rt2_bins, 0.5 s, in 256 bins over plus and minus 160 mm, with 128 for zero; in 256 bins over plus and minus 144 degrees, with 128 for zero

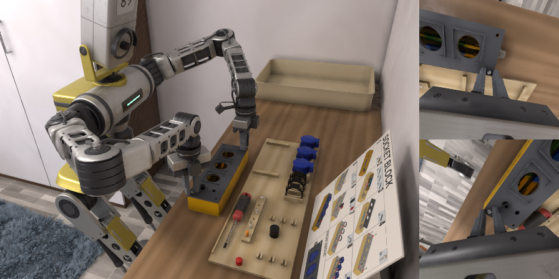R 340 -119 73, 0 0 -100, 71 71 0, 16. L 424 157 72, 0 0 -100, 5 100 0, 16. Base. Camera 675 -836 707, -31 80 -51, 94 34 -4

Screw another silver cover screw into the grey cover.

0 128 128 128 128 128 180 217 128 128 128 128 128 182 219 128 128 128
